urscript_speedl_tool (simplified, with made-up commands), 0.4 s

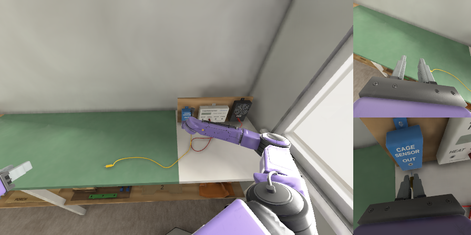R 75 581 595, -3 67 74, 100 0 4, 12. L -508 377 181, -25 52 82, 95 0 30, 34. Base. Head -29 41. Camera 658, 0 66 75, 100 0 0

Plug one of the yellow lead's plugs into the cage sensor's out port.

right: speedl(in_tool([0.039, 0.003, 0.039, 0.00, 0.00, 0.00]), a=5)
right: rq_move(255)
left: speedl(in_tool([0.000, 0.000, 0.000, 0.00, 0.00, 0.00]), a=5)
left: rq_move(164)
set_base([0.000, 0.000, 0.000])
set_head([0.00, 0.00])
